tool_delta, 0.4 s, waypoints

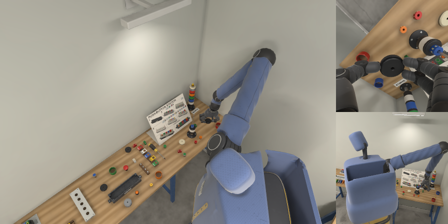R 328 1415 1148, -6 98 18, -100 -7 4, 45, tips 0 -36 159, 15 32 160, -15 33 160. Base. Camera 2386, -1 75 66, 100 1 0

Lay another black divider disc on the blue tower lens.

R368456564503499513485t500504499i500497499m500495498 B500500500
